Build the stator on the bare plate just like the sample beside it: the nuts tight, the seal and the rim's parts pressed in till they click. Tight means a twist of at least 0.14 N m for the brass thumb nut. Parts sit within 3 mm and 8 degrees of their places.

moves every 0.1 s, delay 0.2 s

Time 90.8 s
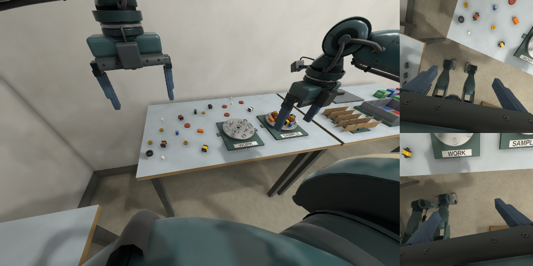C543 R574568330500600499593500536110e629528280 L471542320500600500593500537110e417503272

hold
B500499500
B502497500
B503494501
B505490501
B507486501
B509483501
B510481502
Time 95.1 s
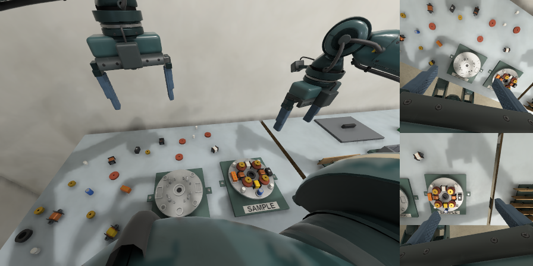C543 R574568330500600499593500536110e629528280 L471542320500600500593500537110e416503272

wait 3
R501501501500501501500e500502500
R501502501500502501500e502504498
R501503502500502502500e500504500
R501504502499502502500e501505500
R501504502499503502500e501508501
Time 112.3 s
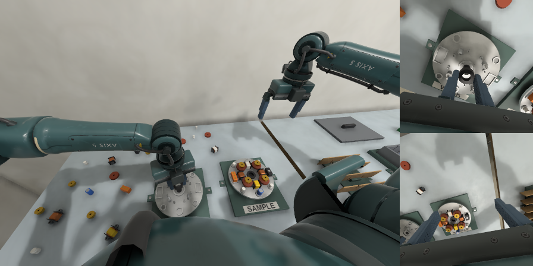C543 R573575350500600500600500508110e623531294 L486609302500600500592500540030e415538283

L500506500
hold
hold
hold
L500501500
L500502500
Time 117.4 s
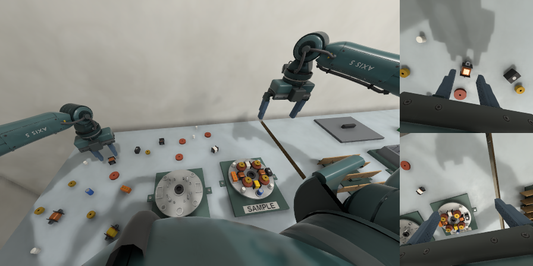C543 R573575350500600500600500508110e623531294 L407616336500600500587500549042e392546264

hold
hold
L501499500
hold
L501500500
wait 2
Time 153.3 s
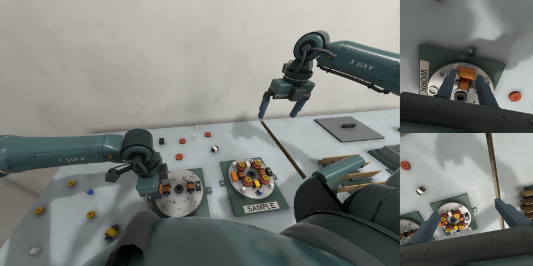C543 R573574350500600500600500508110e623531294 L469611299500600501486499599040e401542273

L455493480500517500500
L448500477500522500500
L446505475500526500500
L446506475499529500500
L445506475499531501500
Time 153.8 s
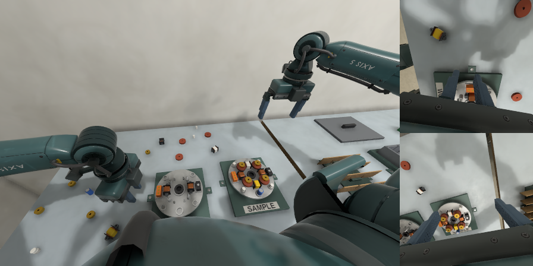C543 R573575350500600500600500508110e623531294 L455604293500600501505499600030e386537257

L445506475500532501500
L445506475500532501500
L445507475499532500500
L445507476499531500500
L446508476500529501500
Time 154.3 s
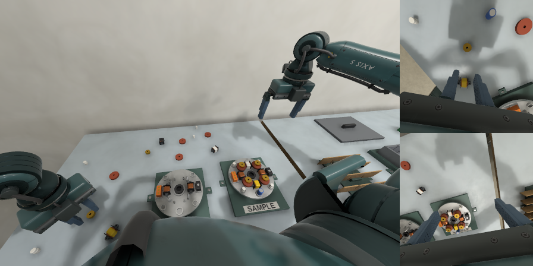C543 R573575350500600500600500508110e623531294 L423608277500600501561499579030e373540223

L450510477500527501500
L456512479499523501500
L468514486499516501500
L481514492500510500500
L491509496
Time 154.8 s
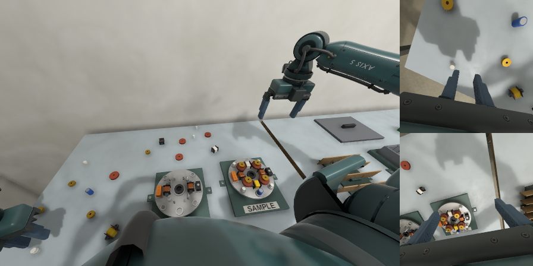C543 R573575350500600500600500508110e623531294 L396613265500600500592500539030e374543195

hold
L500500500500500501500
hold
hold
L501504499
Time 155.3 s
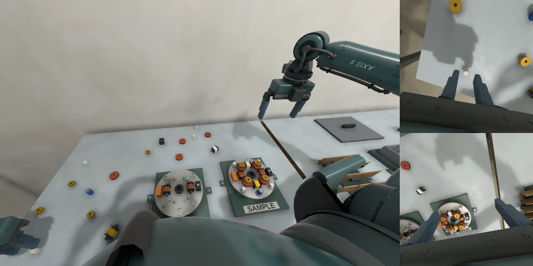C543 R573575350500600500600500508110e623531294 L391616262500600500595500531030e375543191

L501509497
L501513497
L501515498500500500490
L500513499
L500509500
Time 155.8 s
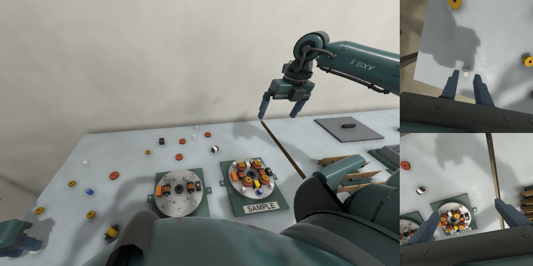C543 R573575350500600500600500508110e623531294 L391620261500600500595500531030e375543192

hold
L500502500
hold
L500500500500500500480
hold
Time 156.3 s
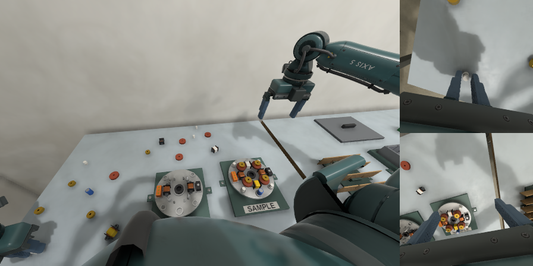C543 R573575350500600500600500508110e623531294 L391624261500600500595500531020e375544193

hold
hold
hold
hold
hold
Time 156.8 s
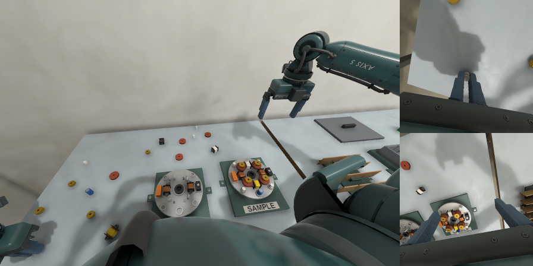C543 R573575350500600500600500508110e623531294 L391624261500600500595500531010e375544193

hold
L500496500
L500491500
L500484500
L501477501
L510471504
L521470508
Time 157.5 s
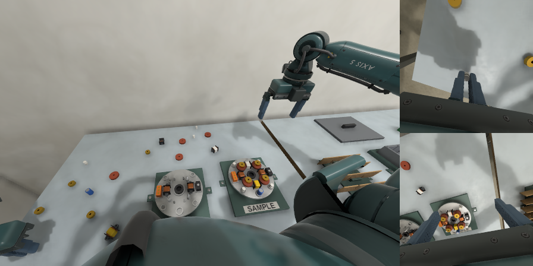C543 R573575350500600500600500508110e623531294 L391619261500600500595500531010e375543191

L536475514499501500500
Re500500499 L548483518499502499500e492492540
L554489520500502499500
L555493519500502500500
L557496518
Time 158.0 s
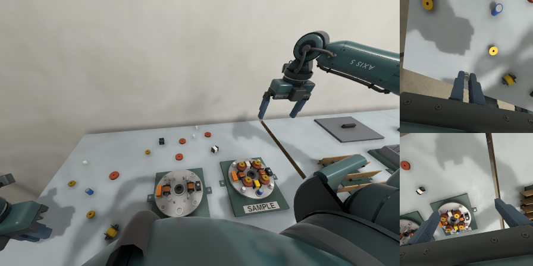C543 R573574350500600500600500508110e623531294 L408606268500600500596500529010e373541200

L556496518500502499500
L556495517e514492565
L556495516500502499500e520491565
L557495515e528493565
L557496514500501499500e534496561
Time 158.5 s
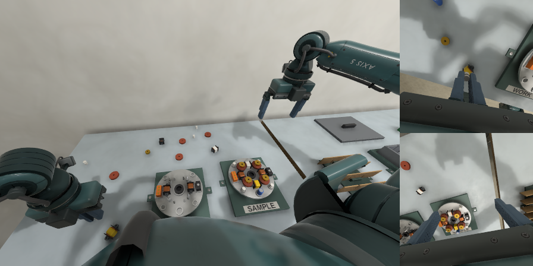C543 R573575350500600500600500508110e623531294 L438603278500600499596500526010e375537234

L557497514501502499500e539497556
L556499513
L547505511
L536511508500501500500
L520518504
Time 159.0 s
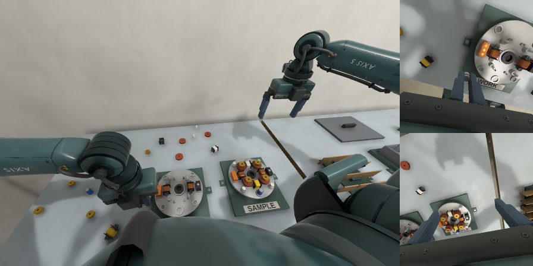C543 R573574350500600500600500508110e623531294 L468602286500600500597500524010e394534267

L507521501
L500518500
L499512500
hold
L499501500
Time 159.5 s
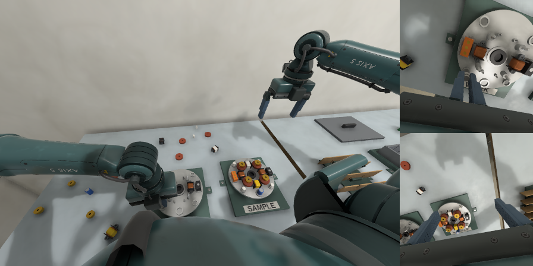C543 R573574350500600500600500508110e623531294 L475611287500600500597500523010e403540275

L499500500
hold
L500501500
L500502500
L500504500501500500500
L500506500
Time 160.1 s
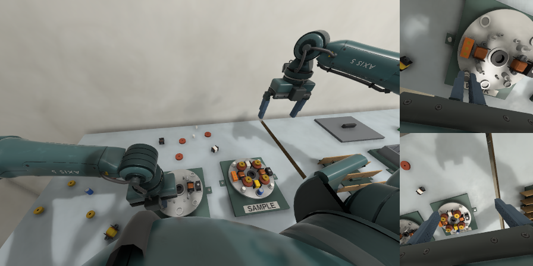C543 R573574350500600500600500508110e623531294 L475611287500600500597500523010e403540275

L500507500
L500505500
hold
hold
L500503500
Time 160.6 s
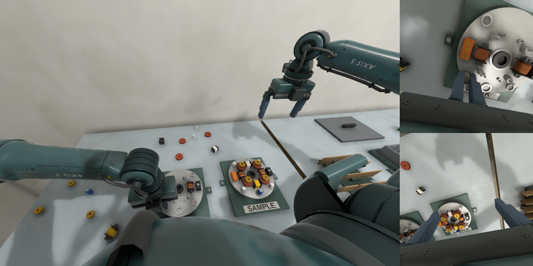C543 R573574350500600500600500508110e623531294 L475614287500600501597500523010e403542275

L500506500
L500509500
L500511500
L500511500
hold
L500506500
L500502500
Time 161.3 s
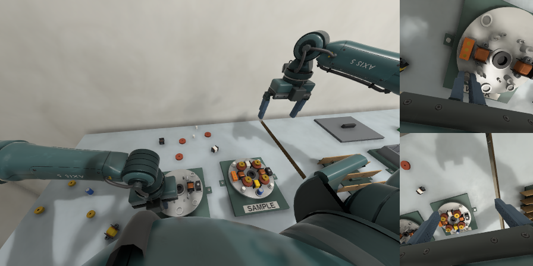C543 R573574350500600500600500508110e623531294 L475615288500600501597500523010e403542276

L500501499
hold
L500500500
hold
L500500500500500500510
L500500500500500500508
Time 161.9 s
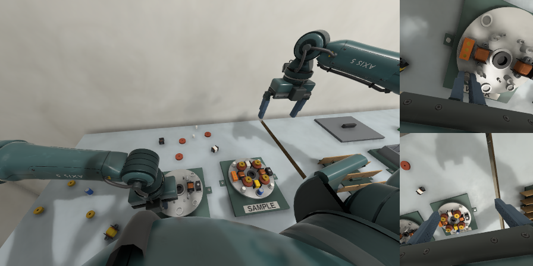C543 R573574350500600500600500508110e623531294 L475614287500600501597500523010e403542275

hold
hold
hold
L500496500
L500490500
L500482500
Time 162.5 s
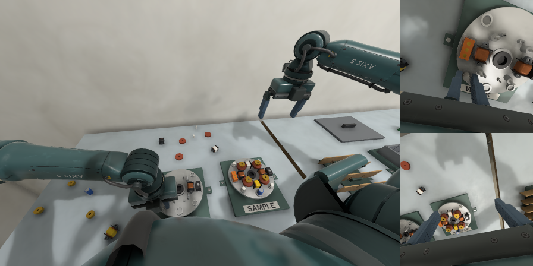C543 R573574350500600500600500508110e623531294 L475614287500600501597500523018e403542275

L497477502500500500512
L483479509500499500500
L467485516500498500500
L454493523500496500500
L446500527500495500500e471495469
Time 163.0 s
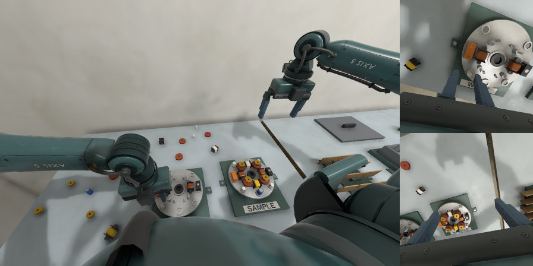C543 R573574350500600500600500508110e623531294 L470605290500600501597500524030e400537273

L443504528500495500500e475498470
L443505528500494500500
L443506528500493501500
L443506528500493501500
L443505528500493501500
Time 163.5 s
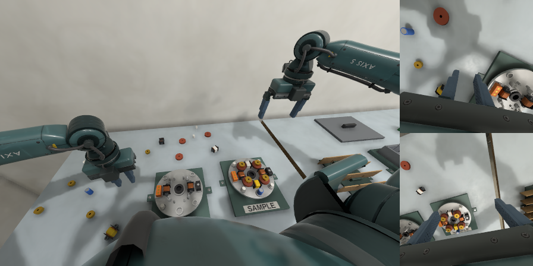C543 R573574350500600500600500508110e623531294 L441605304501600500594499533030e386536257

L443505528500493500500
L443505529500493500500
L444506529500493501500
L444506529501494501500
L445506528501495501500
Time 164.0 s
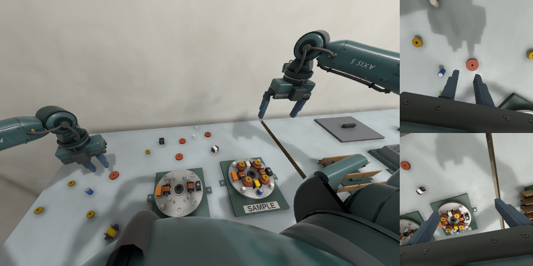C543 R573574350500600500600500508110e623531294 L410608318501600500589500545030e382539251

L447509526500495501500
L454511524500495501500
L467514518
L481514511501498501500
L492509505
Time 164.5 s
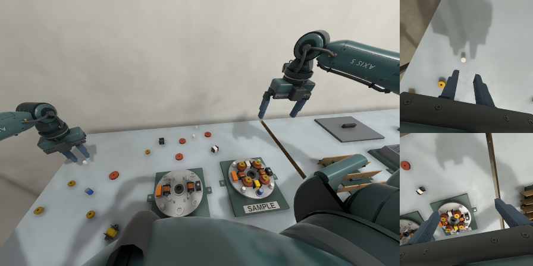C543 R573574350500600500600500508110e623531294 L382613331500600499584500554030e386544257

L498503503
L501501501500500500500
hold
hold
L501504500
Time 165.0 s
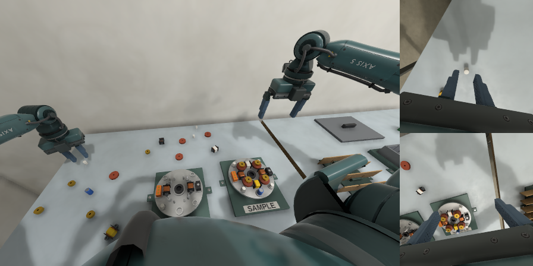C543 R573574350500600500600500508110e623531294 L379616333500600500584500555030e388546261

L501509500
L501513500
L501514500500500500490
L500513500
L500510500
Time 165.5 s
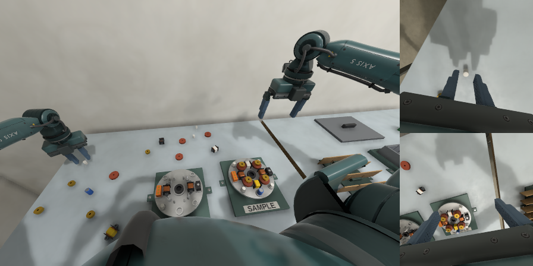C543 R573574350500600500600500508110e623531294 L379620333500600500584500555030e389548261

hold
hold
L500500500500500500480
hold
hold
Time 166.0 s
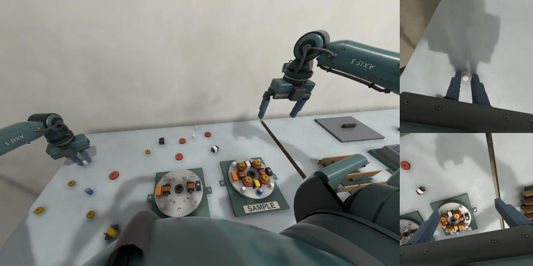C543 R573574350500600500600500508110e623531294 L379623333500600500584500555016e390550262

hold
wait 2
L500496500
L500491500e499492500
L499483500
L502477499
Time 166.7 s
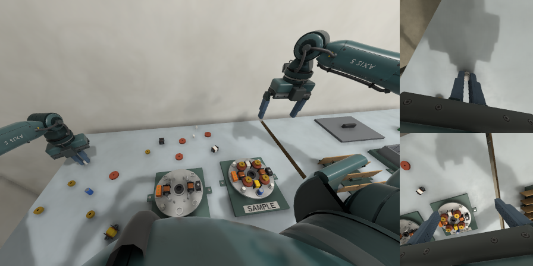C543 R573574350500600500600500508110e623531294 L379622333500600500584500555010e390550261

L512472497
L525469495
L541475490
L554483487
L558490485
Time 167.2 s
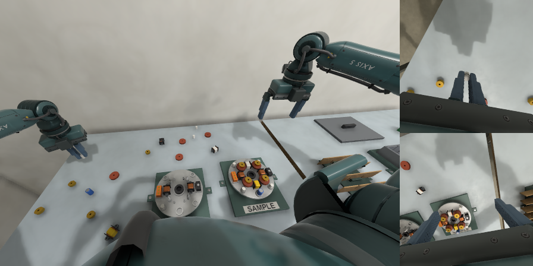C543 R573575350500600500600500508110e623531294 L387609332500600500584500555010e387543259

L560493486
L561495485e504493505
L561496486e508491510
L560496486e511494514
L560496485e514496517
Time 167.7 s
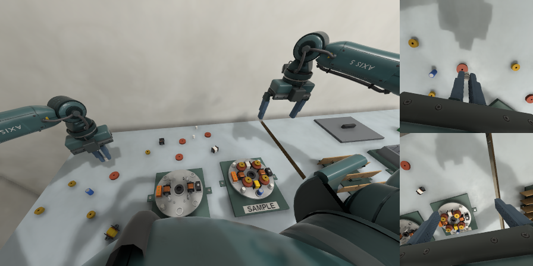C543 R573575350500600500600500508110e623531294 L418605324499600500584500555010e386538257

L561495485
L560496485
L560497486
L558499486
L551505488
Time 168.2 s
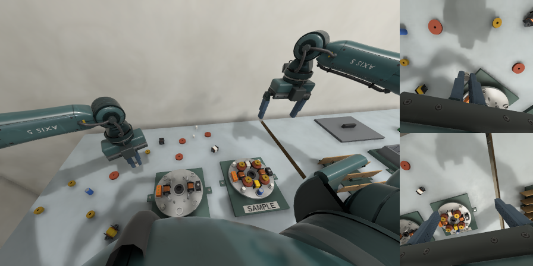C543 R573574350500600500600500508110e623531294 L451602317499600500584501555010e394535267

L540512490
L522518495
L507521499
L500518500
L499511500
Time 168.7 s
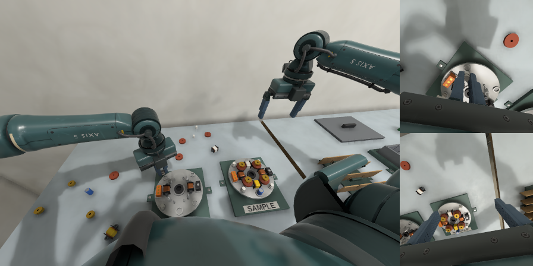C543 R573574350500600500600500508110e623531294 L471607312500600500584500555010e407537278

L499505500
hold
hold
hold
L501501501
L501503501501500500500
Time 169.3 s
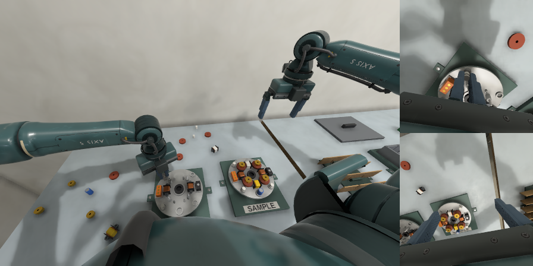C543 R573574350500600500600500508110e623531294 L471612312500600500584500555010e407540278

L500506501
L500507500
L500505500
hold
hold
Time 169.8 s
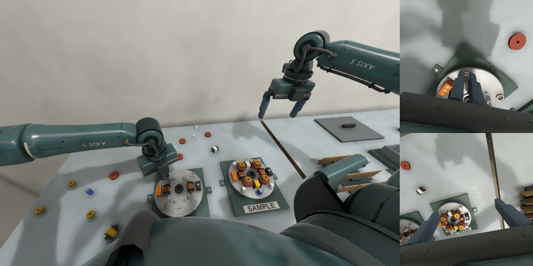C543 R573574350500600500600500508110e623531294 L471614312500600501584500555010e407541278

hold
L500503500
L500506500
L500509500
L500511500
L500511500
L500510500
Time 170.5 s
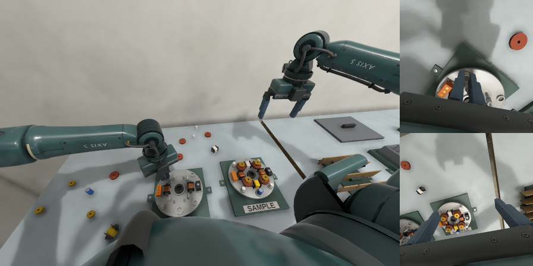C543 R573574350500600500600500508110e623531294 L471615313500600501584500555010e407542279

L500506500
L500501500
L500500500
hold
hold
hold
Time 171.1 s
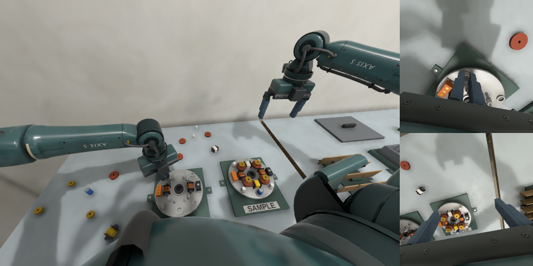C543 R573575350500600500600500508110e623531294 L471615312500600501584500555010e407542278

L500500500500500500510
L500500500500500500508
hold
hold
R499501500500501500460 L500499500
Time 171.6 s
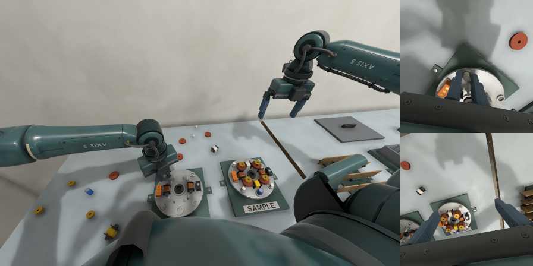C543 R573574350500600500600500508110e623531294 L471615312500600501584500555018e407542278

R492505500500502500460 L500496500
R483511501500505499460e494498510 L500491500
R472519502499510499460e489497517 L500483500
R462526503500515500460 L498475499500500500522
R455529503500518500465 L488469495e489480491
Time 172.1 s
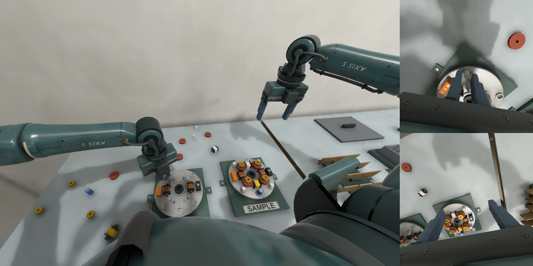C543 R568578350500600500600500502081e622530296 L471612312500600501584500555018e407541278

R452530503500521500500 L475466491500499500500
R451531504500522501500 L460471485500498500500
R450533504500523501500 L448479479500497500500
R451533503500523500500 L442487477499497500500
R452533503501522500500 L440490477499497500500
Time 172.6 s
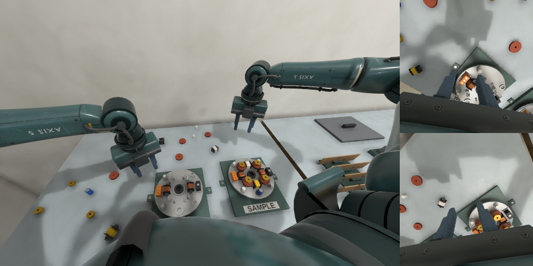C543 R544594351501600499594499467042e608525310 L459596307500600501583499556040e398532270

R457532504501520501500e459502525 L440492476499497500500e466498445
R464531504501517501500 L440492476500497501500
R475526503501512500500 L440492476500497501500
R486521502500507500500 L439492476499497500500
R494511501 L441492477499497500500
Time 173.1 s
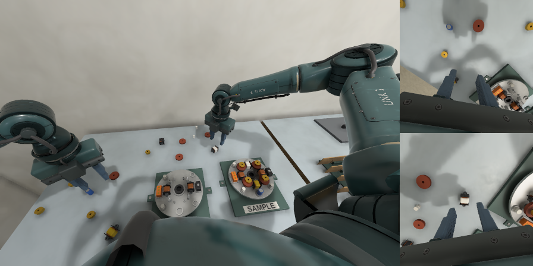C543 R523610352501600500578499438042e587526325 L430592295500600501580499560040e378531241

L440492477499496501500
L440492477500497501500
L441492477500497500500
L443493478
L448493480499498501500
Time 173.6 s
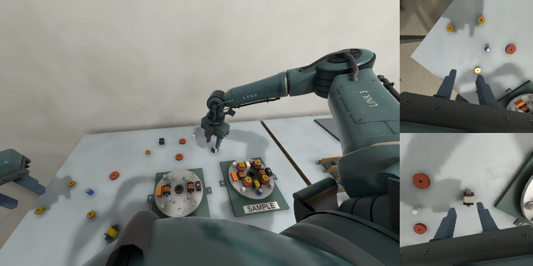C543 R519616353501600499574499433042e582528327 L395587281500600501576499565040e372536212

L460495484499498501500
L473497489
L486498495
L495499499
hold
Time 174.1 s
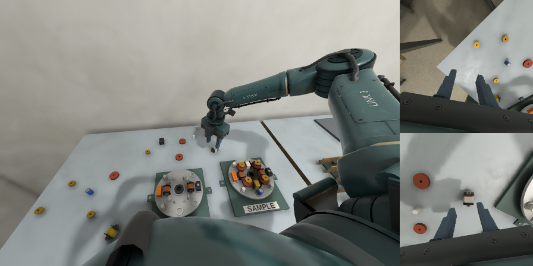C543 R519616353501600500574499433042e582528327 L374584272500600500574500568040e374539198

hold
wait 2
R502490502500501500500
R504484503
R504495503501501501500
R504511503
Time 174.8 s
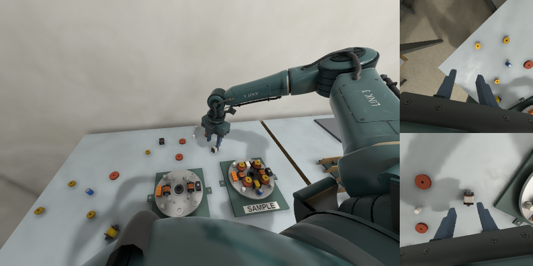C543 R520613353501600500574499432042e582528327 L373584272500600500574500568040e374539198

R502512502
hold
R500500500
hold
R501501500500501500500
R501502499500506500500
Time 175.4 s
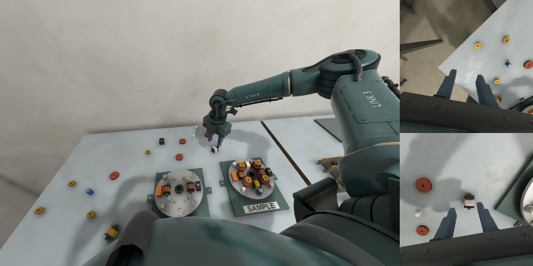C543 R521615354500600500573500432042e584529326 L373584272500600500574500568040e374539198

R502504498499512500500
R502507497499515500500
R502510498500515500500e504510500
R501513498500510500500
R501516499500505500490
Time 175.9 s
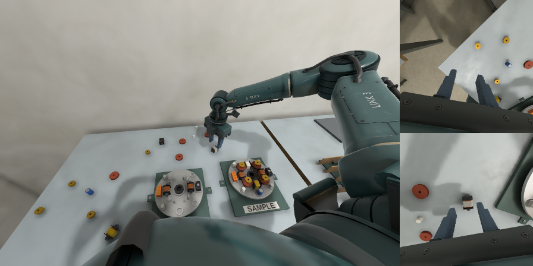C543 R521617353500600500562500422042e584529326 L373584272500600500574500568040e374539198

R500514500
R500510500
R500506500
hold
hold
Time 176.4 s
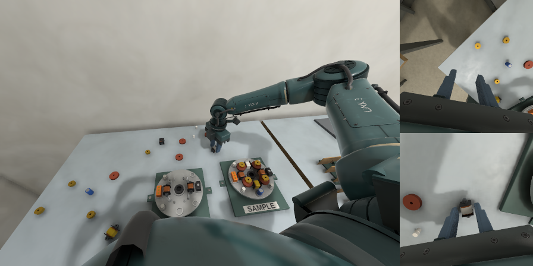C543 R522624353500600500554500416032e584534327 L373584272500600500574500568040e374539198

R500499500500500500485
hold
hold
hold
hold
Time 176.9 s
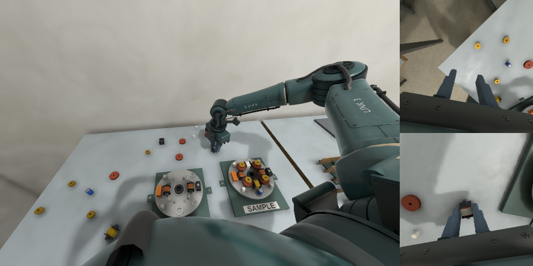C543 R522624353500600500554500416023e584534327 L373584272500600500574500568040e374539198

hold
R500496500
R500491500
R500483500
R499476499
R493471492500502500500
R485470483500505500500
